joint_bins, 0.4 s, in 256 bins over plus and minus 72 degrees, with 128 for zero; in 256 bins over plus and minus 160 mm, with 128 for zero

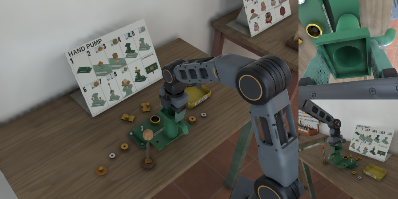R joints 24 22 103 0 54 87, 470 -184 176, 1 -1 -100, -93 37 -2, 62. Torso joints 484. Camera 161 577 1009, 34 -64 -69, -88 -47 0

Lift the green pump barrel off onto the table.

128 131 137 128 116 127 141 128
